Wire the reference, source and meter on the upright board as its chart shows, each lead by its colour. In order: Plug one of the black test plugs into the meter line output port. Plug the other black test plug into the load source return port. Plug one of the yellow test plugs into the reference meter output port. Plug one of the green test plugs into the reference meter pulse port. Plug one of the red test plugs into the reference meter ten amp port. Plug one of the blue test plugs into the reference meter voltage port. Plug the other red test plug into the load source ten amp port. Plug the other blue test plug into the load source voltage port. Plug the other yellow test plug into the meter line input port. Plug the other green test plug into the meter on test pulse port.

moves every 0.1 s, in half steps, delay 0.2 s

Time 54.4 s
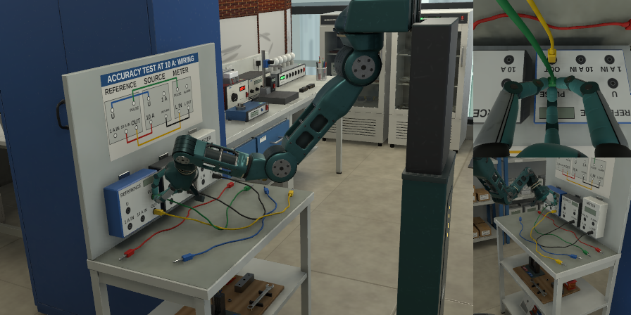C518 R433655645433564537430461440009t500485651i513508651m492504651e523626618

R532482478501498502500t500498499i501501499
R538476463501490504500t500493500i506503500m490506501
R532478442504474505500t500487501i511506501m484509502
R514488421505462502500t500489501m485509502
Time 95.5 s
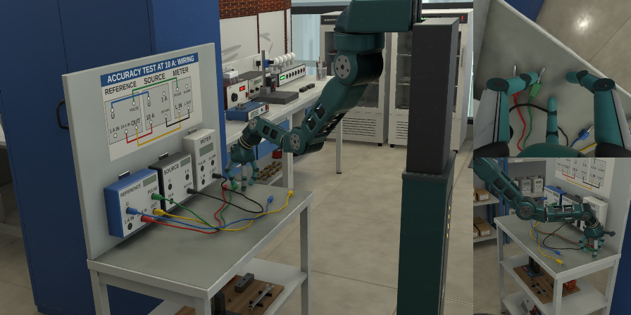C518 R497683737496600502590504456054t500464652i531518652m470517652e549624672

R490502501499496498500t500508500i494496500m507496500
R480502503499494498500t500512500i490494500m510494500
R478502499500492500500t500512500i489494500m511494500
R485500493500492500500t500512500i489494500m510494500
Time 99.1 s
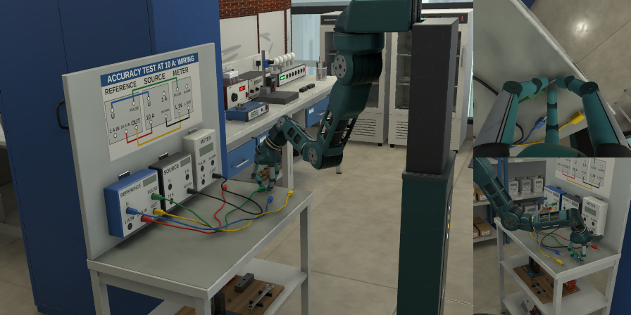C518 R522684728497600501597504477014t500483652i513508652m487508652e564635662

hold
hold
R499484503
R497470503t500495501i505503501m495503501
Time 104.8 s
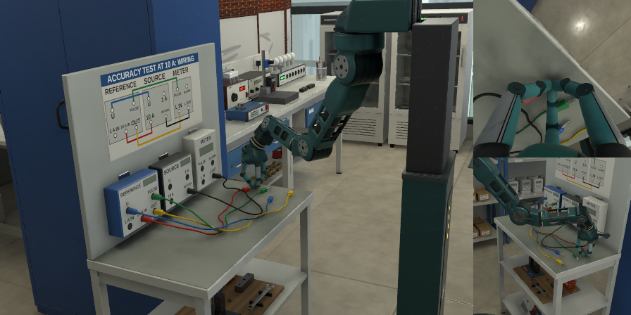C518 R509684733499600500596501471000t500491650i506503649m493504649e555629669

R506500506t500506497i492495495m510495495
Ri494496496m507496496
R501500502t500503499i494497497m505497497
Rt500496502i503502502m497502502
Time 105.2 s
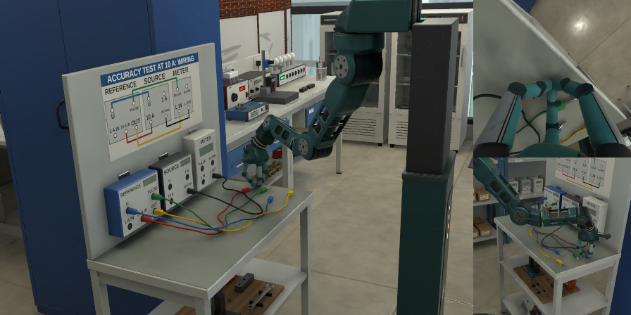C518 R510684735499600500596501471000t500492650i506504650m494504649e556628670

Rt500500501i498499499m501499499
Rt500505498i492496496m507496496
Rt500509496i488493493m512493493
R500500500t500508495i488493493
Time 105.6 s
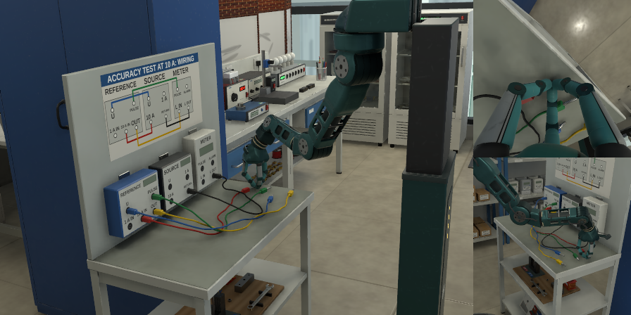C518 R510684735499600500596501471000t500492651i506504650m493504650e556628670

R500492500t500504497i493496495m507496496
R501482502t500493500i504502500m496502500
R500478500500502500500t500483502i516509502m485509502
R496478495500504500500t500482502i518510502m482510502
R490484489500510500500m485508503
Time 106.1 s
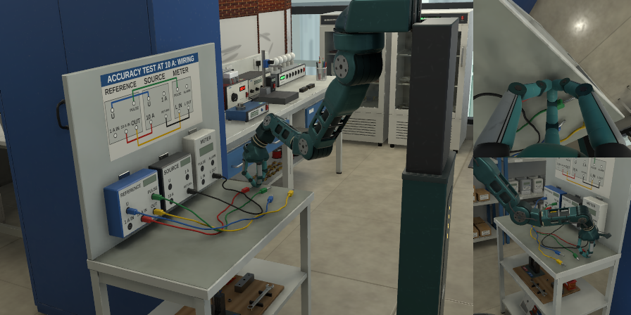C518 R510682735499600500596501471002t500489650i507504650m492504650e556628670

R483492483500518500500
R479498476500522500500i502501501m498501501
R476500474500524500500
R477498476500524500500
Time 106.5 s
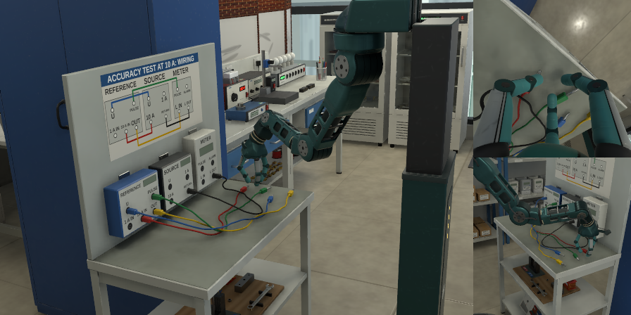C518 R508679732499600500592501461038t500473652i524514652m476514653e555630666

R479500476500524500500
R479500478500522500500
R482500479500520500500
R488500485500512500500
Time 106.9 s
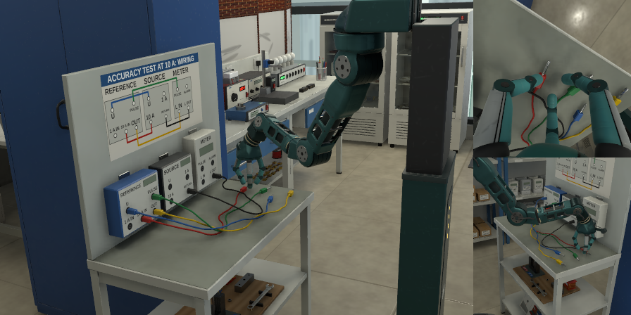C518 R503679727499600500583501445037t500473652i523514653m477514653e553632661

R494500496500504500500
hold
R500500500
hold
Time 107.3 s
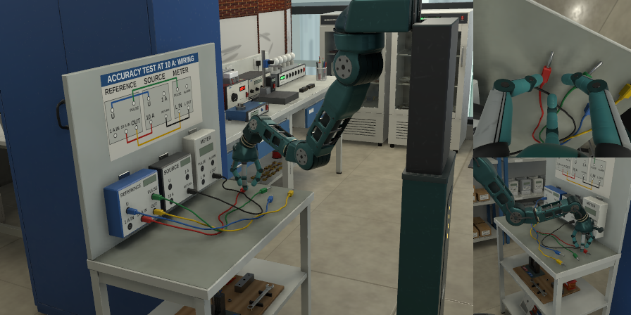C518 R500679724499600500579501439037t500473652i523514653m477514653e552633660

R499500503500494500500
R496502508500484500500
R495504510500478500500
R493506511500474500500
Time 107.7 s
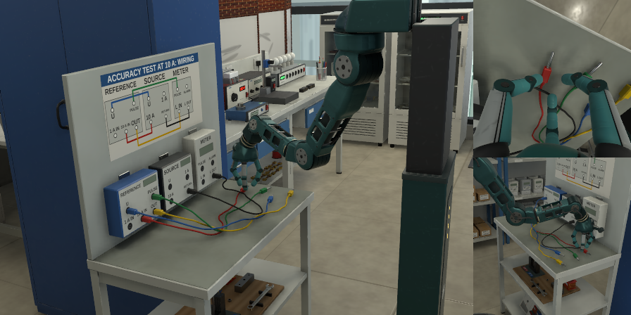C518 R500679725499600500581501442037t500473652i523514653m477514653e552632661

R494508508500480500500
R498512505500490500500
R498518501
R500518500
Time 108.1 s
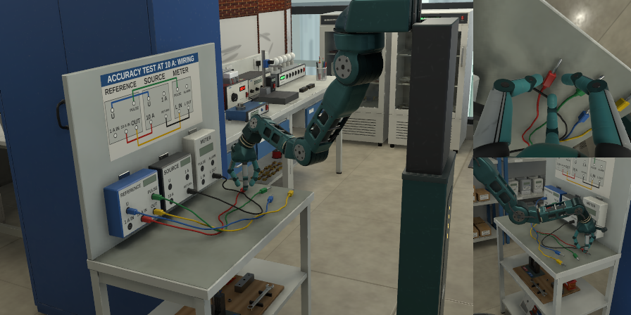C518 R499680727500600500589501455037t500473652i523514653m477514653e551630664

R500512500
hold
hold
Ri498499500m501499500
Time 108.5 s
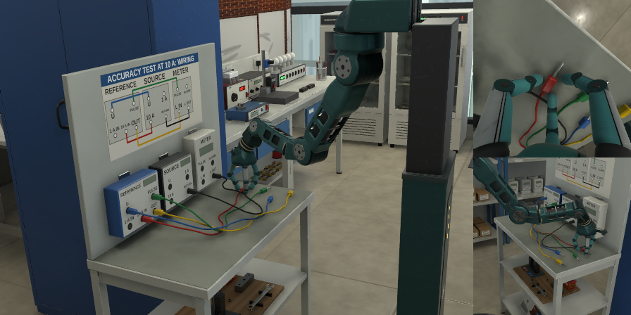C518 R499683727499600500590501456037t500473652i523514653m477514653e551630664

R498502501t500504501i495497500m505497500
Rt500505501
Rt500505500i495497500m505497500
Rt500506500i495497500m505497500
Rt500505498i494497498m506497498
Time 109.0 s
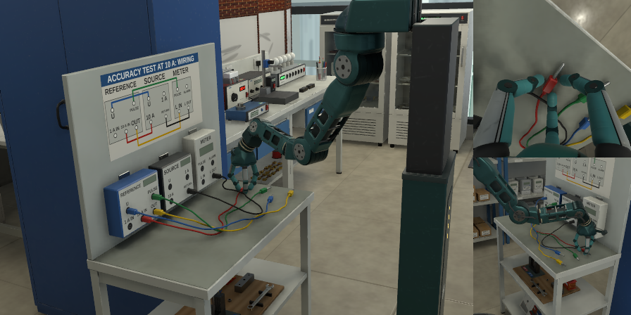C518 R499684727499600500590501455028t500477653i519511653m481511653e551630664

Rt500513495i485491492m515491492
Rt500517492i480488488m520488488
Rt500515493i485491492m516491491
Rt500515493i490494494m510494494
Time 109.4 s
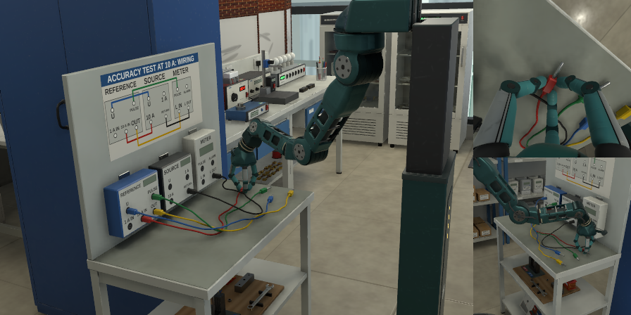C518 R499684727499600500590501455014t500480652i511506650m489507650e551630664

Rt500515493i495496497m505496497
Rt500514494i497497498m503497498
R503500501t500512495i498497499m502497499
R513500506500498500500i499497499m501497499
R524498513500496500500i499496499m500496499
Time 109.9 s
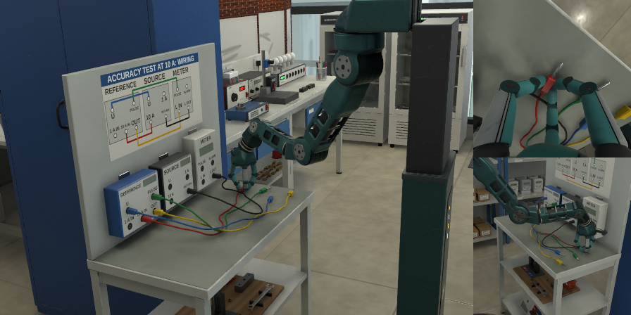C518 R499684727499600500590501455013t500479653i510506650m490506649e551630664

R531498515500496500500i500496499m500496499
R531498517500496500500t500511495i501496499m499496500
R531502517500494500500i502496500m498496500
R526502514i502496500m498496500
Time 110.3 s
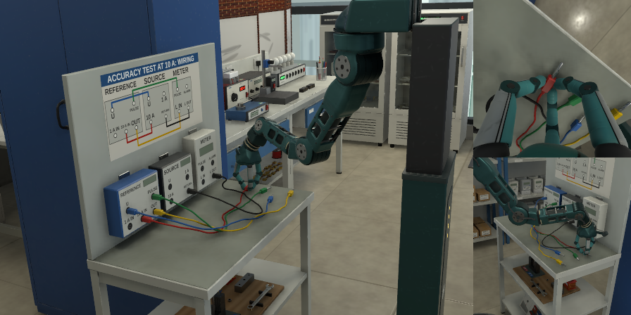C518 R505683730499600500591501458013t500479653i510506650m489506650e554630665

R516502509500498500500i502496500m498496500
R505500502i502495500m498495500
Ri502495500m498495500
Rt500512495i502495500m498495500
